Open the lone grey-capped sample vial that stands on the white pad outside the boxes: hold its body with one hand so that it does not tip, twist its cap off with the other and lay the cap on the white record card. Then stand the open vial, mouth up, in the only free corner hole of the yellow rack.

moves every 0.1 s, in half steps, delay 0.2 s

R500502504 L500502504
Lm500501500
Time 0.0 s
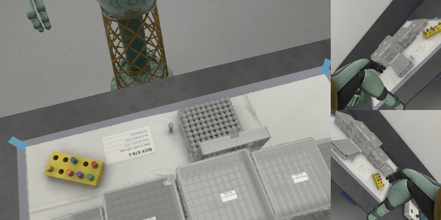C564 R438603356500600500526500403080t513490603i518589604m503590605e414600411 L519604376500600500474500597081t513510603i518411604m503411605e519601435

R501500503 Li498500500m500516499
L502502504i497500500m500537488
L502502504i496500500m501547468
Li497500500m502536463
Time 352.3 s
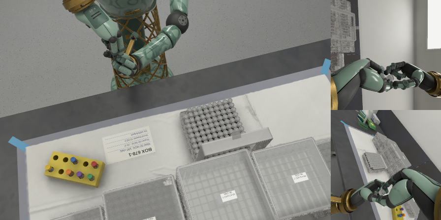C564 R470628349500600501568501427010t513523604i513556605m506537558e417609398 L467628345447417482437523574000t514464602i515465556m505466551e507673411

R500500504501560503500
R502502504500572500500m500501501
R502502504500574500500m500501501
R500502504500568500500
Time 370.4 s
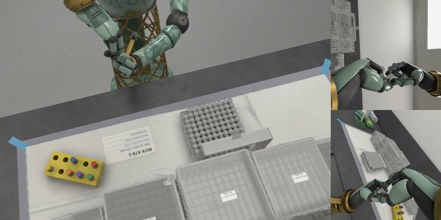C564 R470628349500600501566500425000t512531603i519549605m506538553e417609398 L467628345447417482437524574000t515464602i515465556m504466551e507673411

Rt508521491i502480490
hold
hold
hold
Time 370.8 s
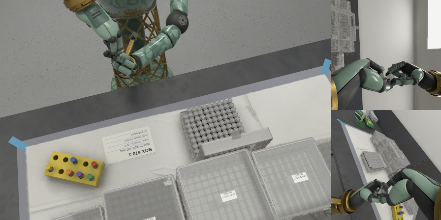C564 R470628349500600501566501424000t512530604i513548604m506538553e417609398 L467628345447417482437524574000t515464602i515465556m505466551e507673411

hold
hold
hold
hold
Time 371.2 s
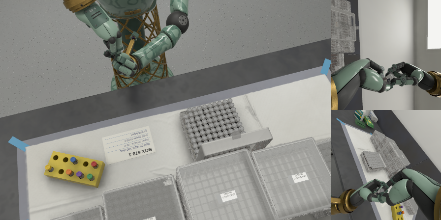C564 R470628349500600501565501424000t514530604i513548604m506538553e417609398 L467628345447417482437524574000t515464602i515465556m505466551e507673411

hold
Rt501514495i502488495
Rt500502499i500498499
Rt500499500i500501500
Rt501498500i500502500
Rt501497500i500503500
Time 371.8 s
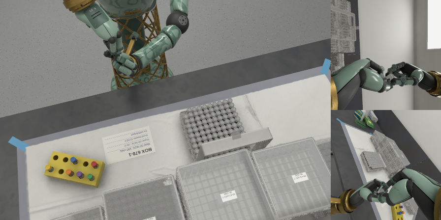C564 R470628349500600501566501424001t514530604i513549605m506538553e417609398 L467628345447417482437523574000t515464602i515465556m505466551e507673411

hold
Rt500498500
Rt500498500m500500502
Rt499498500i500501500m500499505
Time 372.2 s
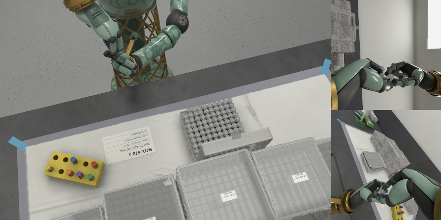C564 R470628349500600501566501424006t514526604i513552605m506538553e417609398 L467628345447417482437524574000t515464602i515465556m505466551e507673411

Ri500502500m500499506
R500500504500502500500m500500503
R501500505500508500500m500500502
R501500505498522499500t499499501i499501501m500500502
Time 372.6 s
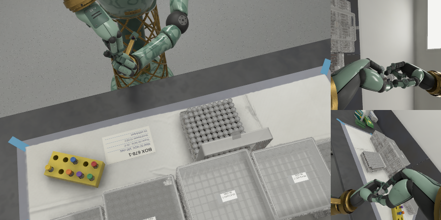C564 R470628349500600501565501424008t514524604i513554605m506537558e417609398 L467628345447417482437524574000t515464602i515465556m505466551e507673411

R502500504500544500500
R502500504500562500500
R502502504499570502500m499500502
R501502505499570502500
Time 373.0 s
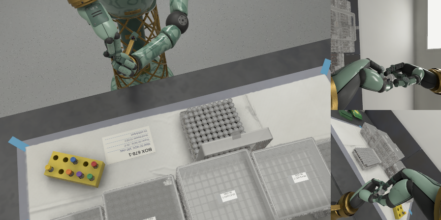C564 R470628349500600501545501411010t513523605i512555606m506537560e418607401 L467628345447417482437524574000t515464602i515465556m505466551e507673411

R500502504500562500500m500500502
R499502502500548500500
R499500502500524500500m500500501
hold
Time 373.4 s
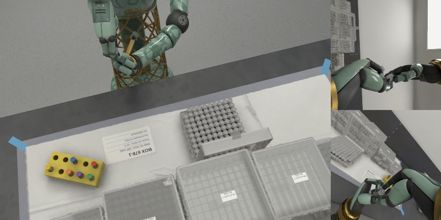C564 R470628349500600501498501400010t513523605i512556606m505536562e427603405 L467628345447417482437523574000t515464602i515465556m505466551e507673411

hold
hold
Rt500503499i501497499
Rt501513496i502488496m500500499
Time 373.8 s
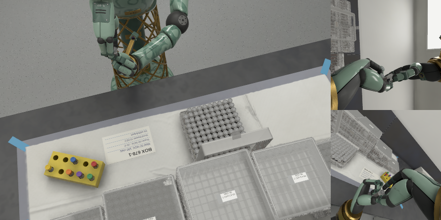C564 R470628349500600501492501400010t513523605i512556606m505536562e430604406 L467628345447417482437524574000t515464602i515465556m505466551e507673411

Rt500504499i501496499m500501500
R501502505t501512497i502490497m500500499
Rt502522491i503481492m500500497
Rt504529486i505474486
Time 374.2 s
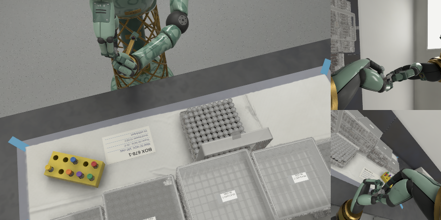C564 R470628349500600501492501400003t513527604i514550604m505537562e430604406 L467628345447417482437523574000t515464602i515465556m505466551e507673411

Rm500500497
Rt505528486i504474486m500500497
Rt505527487i505476487
Rt504524488i504479489m500500497
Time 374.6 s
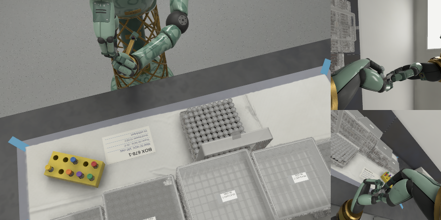C564 R470628349500600501492501400000t512530603i514548604m505537558e430603406 L467628345447417482437524574000t515464602i515465556m505466551e507673411

R501500503500494500500t504521491i504482492
R501500503500480500500t504517493i503485494m500500498e485508486
R500500504500462500500t503515494i502488495m500500498
R501500505500446500500t502513496i502489496
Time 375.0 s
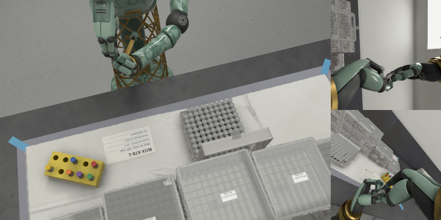C564 R470628349500600501496501400000t512529604i513548604m505537555e430603406 L467628345447417482437523574000t515464602i515465556m505466551e507673411

R501500505498438499500t501511496i500490496m500501498
R502500504498434499500
R502500504500438500500i502490496
R502500504500448500500t501513496i502488495
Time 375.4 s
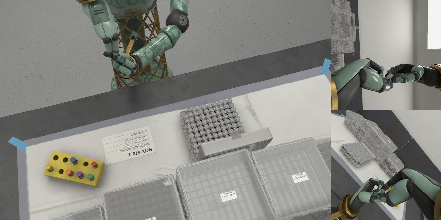C564 R470628349500600500536500407001t513529604i513549604m505537553e421605403 L467628345447417482437524574000t515464602i515465556m505466551e507673411

R504500505500464500500t502516494i503485493
R503500507500482500500t502518493i503483492
R501498505
Rt503519492i503482492
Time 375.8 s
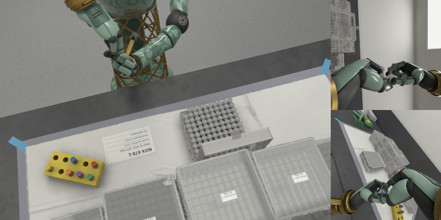C564 R470628349500600500565500424001t513529604i514549604m505538553e417608399 L467628345447417482437523574000t515464602i515465556m505466551e507673411

hold
hold
Rt502512496i501489496
Rt500502499i499498499
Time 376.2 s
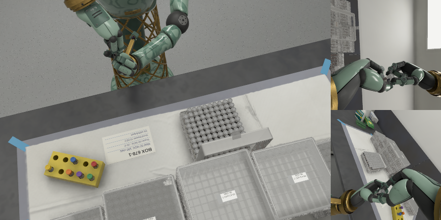C564 R470628349500600500566500425001t513530604i515549604m505538553e417608399 L467628345447417482437523574000t515464602i515465556m505466551e507673411

Rt500498500i499501500
Rt501497500i500502500
Rt501498500i500502500
hold
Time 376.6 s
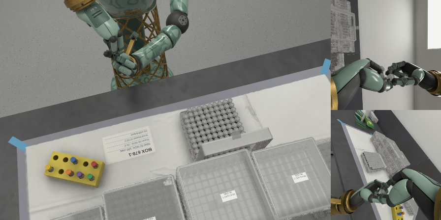C564 R470628349500600500566500425004t512527604i514551605m505538553e417608399 L467628345447417482437523574000t515464602i515465556m505466551e507673411

hold
Rt500498500i500501500m500499504
R500502504500502500500t500497501i499502501m500498506
R500500504500510500500i499503501m500499507
R501500503500524500500m500500502e507500500
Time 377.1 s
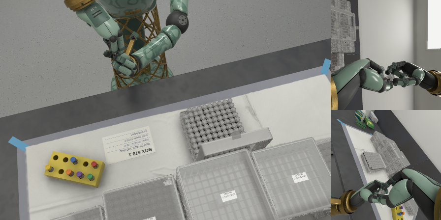C564 R470628349500600501566500425006t513526604i514552605m505537555e417608399 L467628345447417482437523574000t515464602i515465556m505466551e507673411

R502500504499544502500t500499500m500500502
R502502504499562502500m500500502
R500502504500570500500m500500502
R500502504500570500500m500500502
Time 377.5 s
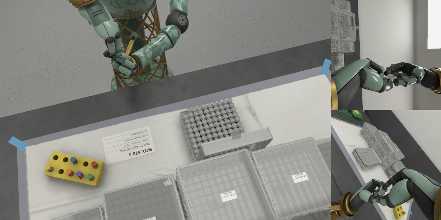C564 R470628349500600501545501411009t513523604i513555606m505536559e418607401 L467628345447417482437524574000t515464602i515465556m505466551e507673411

R501500503500562500500
R501500503500546500500m500501502
R499502502499524502500
R500502504
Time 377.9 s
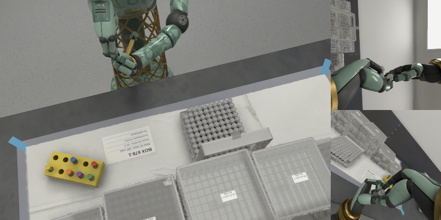C564 R470628349500600501498501400010t513523604i513555606m505536561e427603405 L467628345447417482437523574000t515464602i515465556m505466551e507673411

hold
R500500504
Rt500505500i500496500
hold
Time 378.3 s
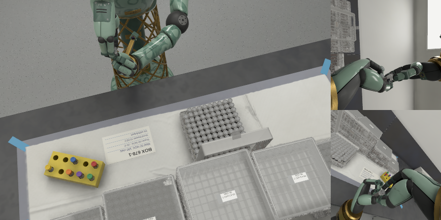C564 R470628349499600501491501400010t513523604i513555606m505537563e430603406 L467628345447417482437524574000t515464602i515465556m505466551e507673411

Rt500502500i500498499
Rt501506499i501492498m500500499
Rt501513496i502486495m500500497
Rt502521492i503480492
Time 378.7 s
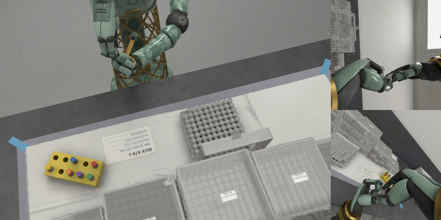C564 R470628349499600501492501400005t513526604i513551605m505537563e430603406 L467628345447417482437523574000t515464602i515465556m505466551e507673411

Rt502522491i504480491m500500497
Rt502518493i502483493m500500497
R500500504500494500500t503515494i501486494
R500500504500478500500t503512496i502489496m500500497e483508485
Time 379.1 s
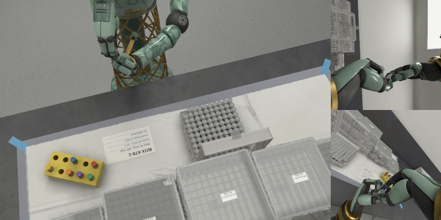C564 R470628349499600501492500400001t512529604i514548604m506537559e430603406 L467628345447417482437524574000t515464602i515465556m505466551e507673411

R500500504500462500500t503508497i501492497
R501502503501448498500t502505498i500494498m500500498
R502502504501438498500t501504499i500496499m500500498
R501500505498434499500
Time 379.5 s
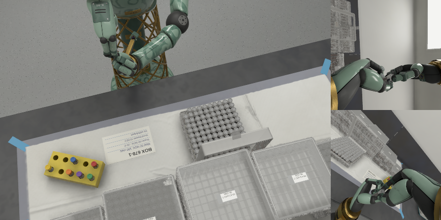C564 R470628349499600501513501401002t513529604i514549605m506537556e426604405 L467628345447417482437523574000t515464602i515465556m505466551e507673411

R501500505498438499500t500507499i501493498
R504500505500448500500t500506499i501493498m500500499
R502500504500464500500t500504499i501495498
R502500504500482500500t500503499i500497499
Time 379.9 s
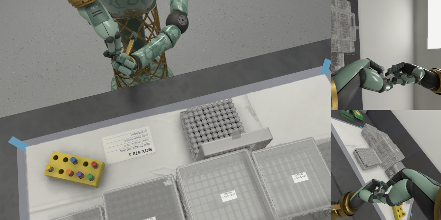C564 R470628349500600500556500417002t513528604i513549605m506537554e418607401 L467628345447417482437524574000t515464602i515465556m505466551e507673411

R501498505t500502499i500498499m500500502
Rt500501500i500498500m500500503
Rm500500503
Rt501503499i501496499
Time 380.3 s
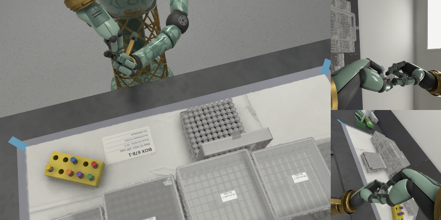C564 R470628349500600500566500425003t513528604i513550605m506537555e417608399 L467628345447417482437523574000t515464602i515465556m505466551e507673411

Rt501502499i501497499
Rt501506498i501493498
Rt501508498i501491497m500500499
Rm500500498
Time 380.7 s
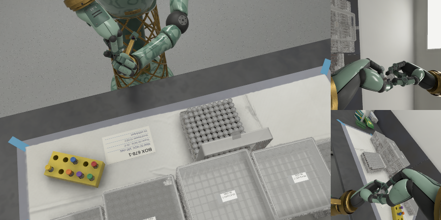C564 R470628349500600500566500425003t513528604i514549605m506537557e417608399 L467628345447417482437523574000t515464602i515465556m505466551e507673411

Rt501508498
Rm500500498
Rm500500498
hold
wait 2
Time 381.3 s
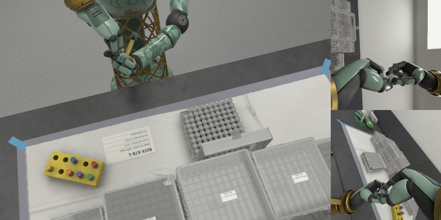C564 R470628349500600500566500425002t513528604i513549605m506537554e417608399 L467628345447417482437523574000t515464602i515465556m505466551e507673411

R501498505
R501496505
R501496503
R501496503
hold
R501500505
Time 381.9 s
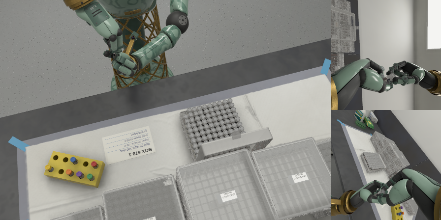C564 R470627349500600500566500425002t513528604i513549605m506537554e418608399 L467628345447417482437524574000t515464602i515465556m505466551e507673411

hold
hold
R501494505 L501502505
R501488505497500501500 L502508504
R501484505496500500500 L504510505
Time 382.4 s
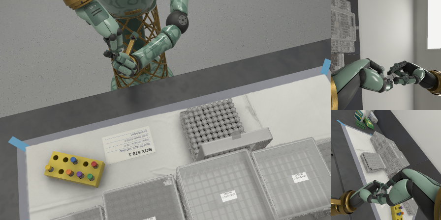C564 R470627349500600500566500425002t513528604i513549605m506537554e418608399 L467628345447417482437524574000t515464602i515465556m505466551e507673411

R499484502495500497500 L503510507
R495492485492504493500 L509506508500492500500
R492500467487508490500 L517502510500482500500
R489510452484510488500e484520481 L525502513500474500500
